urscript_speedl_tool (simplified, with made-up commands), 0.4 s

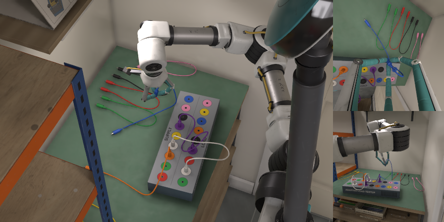R -45 1309 1087, 1 95 32, 57 -27 77, 8, tips 0 -11 197, 8 5 197, -9 5 197. Base. Camera 1486, -1 79 61, 100 1 0

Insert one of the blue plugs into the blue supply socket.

speedl(in_tool([-0.123, 0.190, 0.106, -0.21, -0.13, -0.41]), a=5)
rq_move(243)
set_thumb([0.000, 0.000, 0.000])
set_index([-0.003, 0.002, 0.001])
set_middle([0.002, 0.003, 0.001])
set_base([0.000, 0.000, 0.000])
